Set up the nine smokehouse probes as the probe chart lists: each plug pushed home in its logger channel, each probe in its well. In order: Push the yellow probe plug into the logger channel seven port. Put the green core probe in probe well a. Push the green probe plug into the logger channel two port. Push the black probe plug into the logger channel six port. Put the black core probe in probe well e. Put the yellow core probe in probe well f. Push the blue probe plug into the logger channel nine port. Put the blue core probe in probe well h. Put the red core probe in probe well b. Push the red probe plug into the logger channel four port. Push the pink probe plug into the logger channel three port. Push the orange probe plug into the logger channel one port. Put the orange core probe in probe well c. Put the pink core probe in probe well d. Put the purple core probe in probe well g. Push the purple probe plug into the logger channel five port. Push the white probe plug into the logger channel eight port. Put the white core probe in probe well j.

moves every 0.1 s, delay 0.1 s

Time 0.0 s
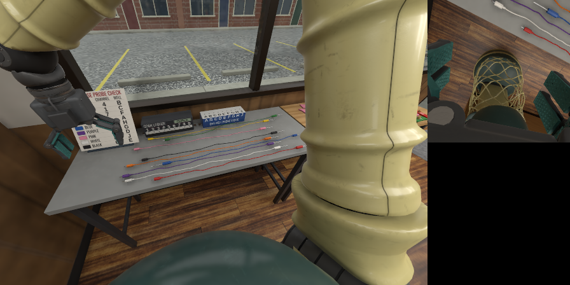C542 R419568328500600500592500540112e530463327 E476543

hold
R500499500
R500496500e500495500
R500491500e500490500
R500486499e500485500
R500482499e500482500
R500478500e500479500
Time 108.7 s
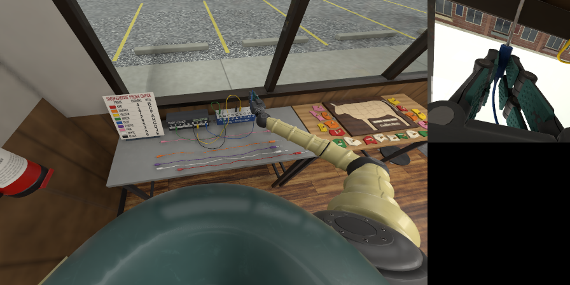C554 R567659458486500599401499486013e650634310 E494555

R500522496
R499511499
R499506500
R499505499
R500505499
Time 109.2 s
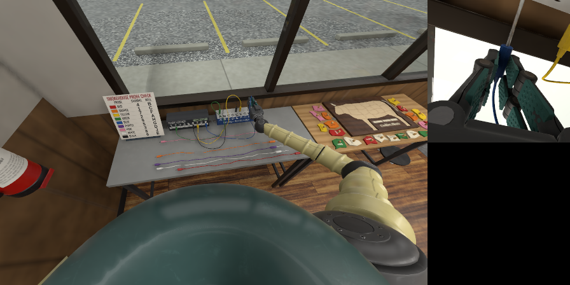C554 R567665457486500599401500486013e649637309 E494555

R500507500
hold
hold
R500502500
R500498500
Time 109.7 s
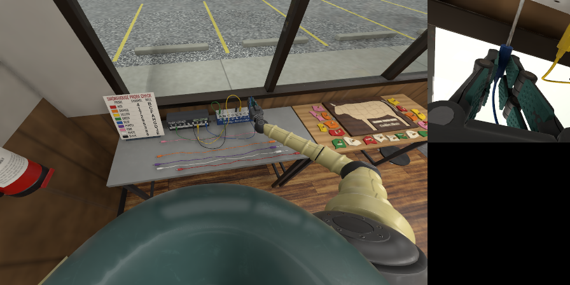C554 R567666457486499599401500486013e649637310 E494555

R500496499
R500496498
hold
R499500499
R499503500
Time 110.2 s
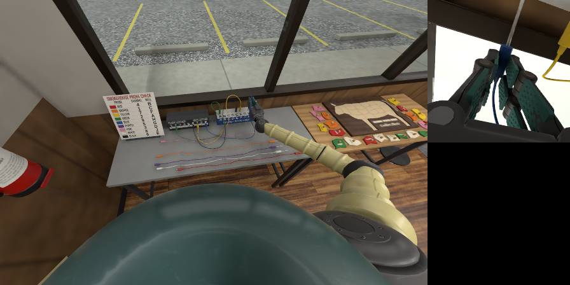C554 R567665457486500599401500486013e650636309 E494555

R499505500
R499506499e497506497
R500505499
R500503500
hold
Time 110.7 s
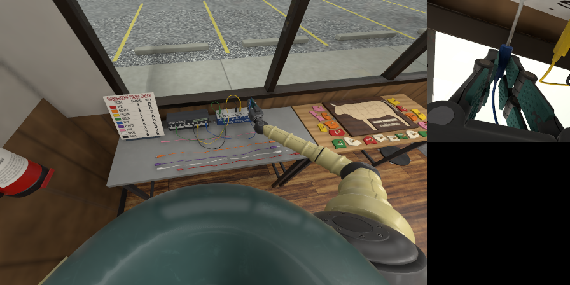C554 R567668456486500599401499486013e648638309 E494555

hold
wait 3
R501499499
hold
hold
R500510500
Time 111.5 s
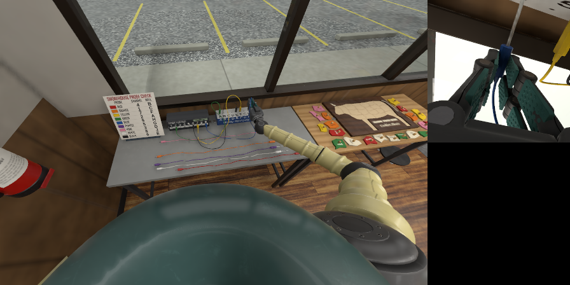C554 R567667456486500599401499486013e649638308 E494555

R500521500
R500526500
R500527499e492515497
R501525499e493513496
R501524499
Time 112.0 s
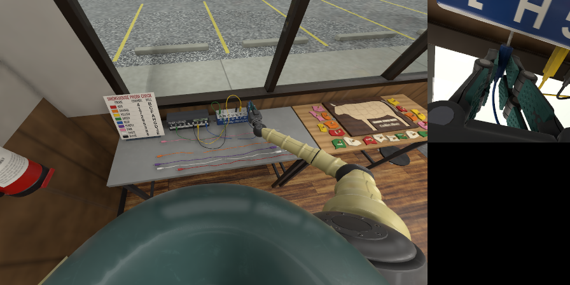C554 R567677457486499599401500486013e645643308 E494555

hold
R501508498
hold
hold
R501502498
R501499499499500499510
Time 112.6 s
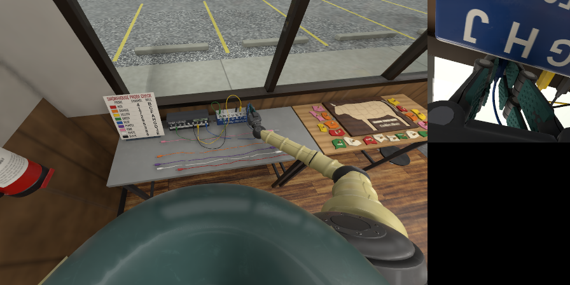C554 R567679457486499599401499486013e644644308 E494555

R501499498499500499507
hold
R499499499
hold
hold
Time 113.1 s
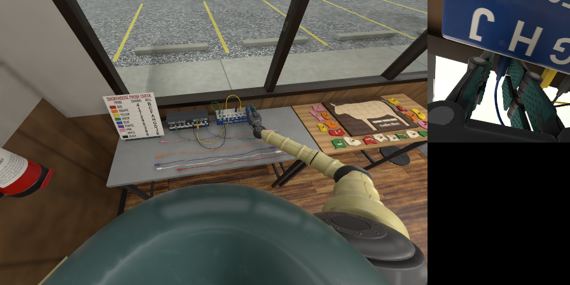C554 R567679456486500599401500486023e645643308 E494555

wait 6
R499500500
hold
hold
R499500499
hold
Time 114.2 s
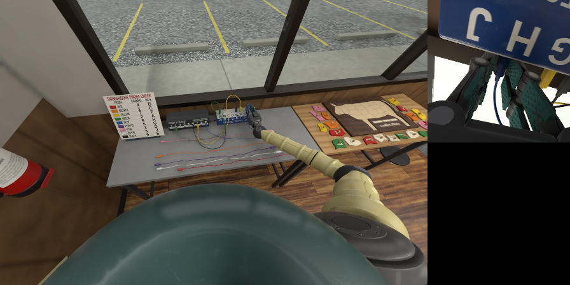C554 R567679456486500599401500486020e645643308 E494555

R501499496
R506490479
R512483459e529482475
R515483450e533479468
R514488449e530479468
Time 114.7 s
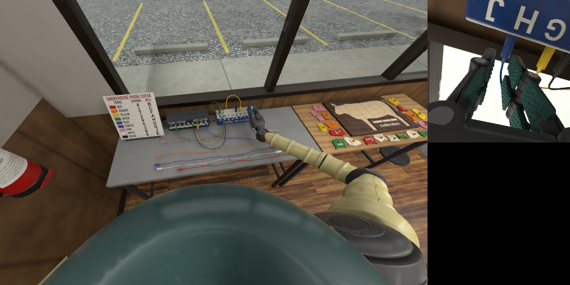C554 R571674442486501599401500486020e655637299 E494555

R514491454501495501500e529476469
R513492459503490502500e528473469
R512491467504485503500e525471474
R510490473505481504500e521467484
R509491478505479502500e519462492
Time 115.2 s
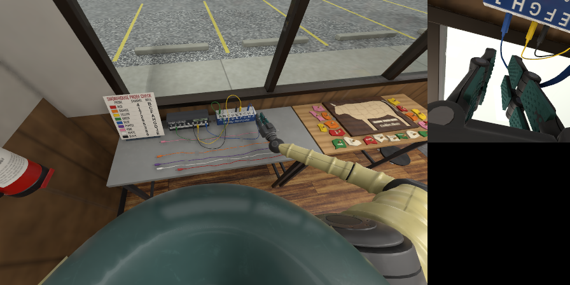C554 R578669421467495594406497467020e668622285 E494555

R511491479506479498500e516460498
R514491479507479495500e514460499
R518489478508479490500e514460495
R520489480508479484500
R523493481506481480500
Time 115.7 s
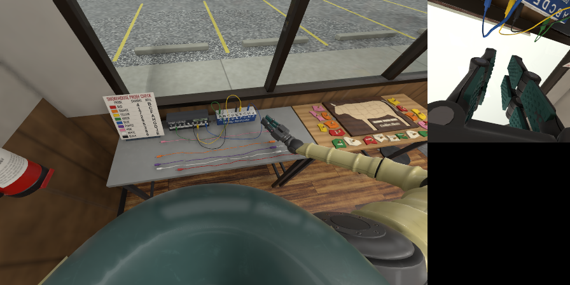C554 R586664410434492575425514435020e676601282 E494555

R525496481504483478500
R526501480504484476500
R526504480503484476500
R527508481501485475500
R527510481500487474500
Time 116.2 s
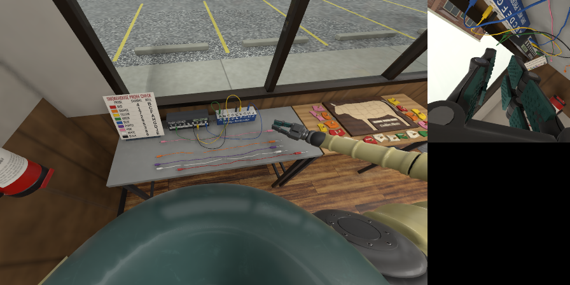C554 R600665399418521553459543420020e681585275 E494555

R527510481498488474500
R527509480497488474500
R527507481496490474500
R527506482495492474500
R527505482494493474500
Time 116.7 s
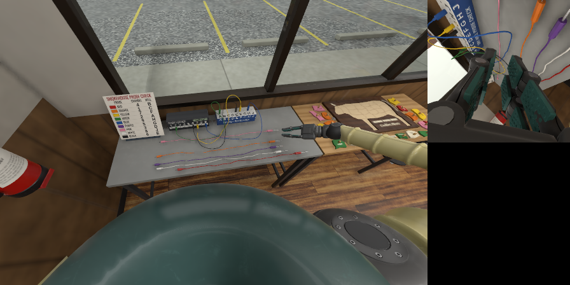C554 R614670388428560535497549413020e682576267 E494555

R526505482493494474540
R527507482491497474540
R527509483490499473540
R527512483489502473529
R525514484489504474500
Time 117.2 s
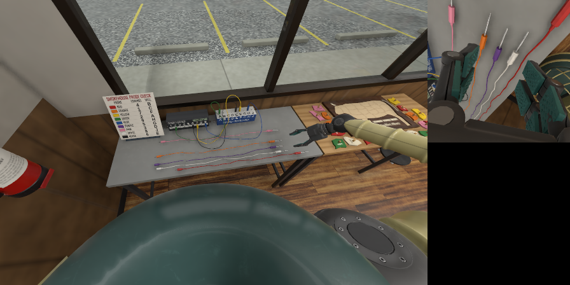C554 R628675378462590519520528406072e682572263 E494555

R521519487488507475500
R516525491487510477500
R509529495488510482500
R504530499491508486500
R501521500
